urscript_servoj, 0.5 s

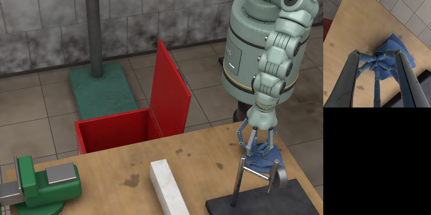R joints -35 16 -33 21 63 15 -32, 218 401 875, -1 -1 -100, 30 95 -1, 12, tips 0 -10 192, 12 -4 190, 5 7 188, -10 14 190, -21 -7 191. Torso joints 241. Camera 887 1355 2092, -25 -69 -68, -95 31 3
servoj([-0.6140, 0.2788, -0.5837, 0.3742, 1.1030, 0.2603, -0.5574])
rq_move(238)
set_thumb([0.000, -0.010, 0.192])
set_index([0.012, -0.004, 0.190])
set_middle([0.005, 0.007, 0.188])
set_ring([-0.010, 0.014, 0.190])
set_little([-0.021, -0.007, 0.191])
set_torso([0.241])

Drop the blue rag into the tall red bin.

servoj([-0.7198, 0.2560, -0.4889, 0.4053, 1.0291, 0.2629, -0.6109])
rq_move(188)
set_thumb([0.000, 0.027, 0.171])
set_index([-0.032, 0.010, 0.163])
set_middle([-0.020, -0.028, 0.163])
set_ring([0.018, -0.025, 0.164])
set_little([0.026, 0.008, 0.165])
set_torso([0.242])
